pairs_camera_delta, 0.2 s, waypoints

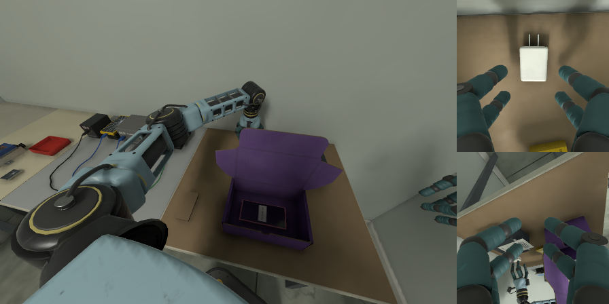R 459 118 336, -35 46 81, -62 53 -57, 26, tips 19 -21 131, 19 21 131, -19 21 131, -19 -21 131. L 94 -76 711, 4 57 82, 97 17 -17, 59, tips 19 38 131, 19 -37 131, -19 -37 131, -19 37 131. Base. Camera 511, 0 -70 -72

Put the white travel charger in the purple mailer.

R: position x=+0 y=+0 z=+0 grip=+1 thumb thumb_x=+0 thumb_y=-1 thumb_z=+0 index index_x=+0 index_y=+0 index_z=+0 middle middle_x=+0 middle_y=+0 middle_z=+0 ring ring_x=+0 ring_y=+0 ring_z=+0 | L: position x=+3 y=-2 z=+10 grip=+1 thumb thumb_x=+0 thumb_y=+0 thumb_z=+0 index index_x=+0 index_y=-1 index_z=+0 middle middle_x=+0 middle_y=+0 middle_z=+0 ring ring_x=+0 ring_y=+0 ring_z=+0
